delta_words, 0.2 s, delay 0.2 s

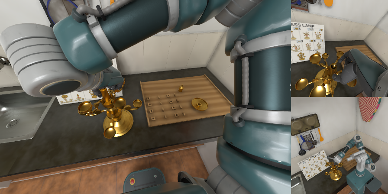R -143 254 251, -27 95 17, 49 -1 87, 29, tips 16 16 125, 15 76 126, 7 44 66, -10 41 59, -22 40 54. Base. Head -10 50. Camera 543, 0 77 64, 100 0 0

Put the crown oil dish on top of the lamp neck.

R right 97 up 14 away 11 tipnear 1 tipright 2 open 11t499493500i500509500m500500507r500499505l500500503 B500500500
